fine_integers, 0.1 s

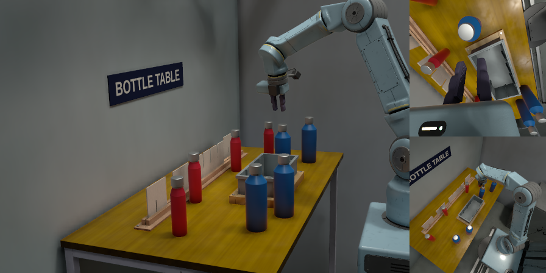R 491 -279 241, -6 -24 -97, -97 25 -1, 19. Base. Camera 79 1335 515, 39 -90 -22, -92 -39 -4
49087,-27851,24135,17962,-23251,2317,1902,0,0,0

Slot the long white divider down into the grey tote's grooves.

53711,-26271,22323,18397,-22567,2716,1901,1,0,0
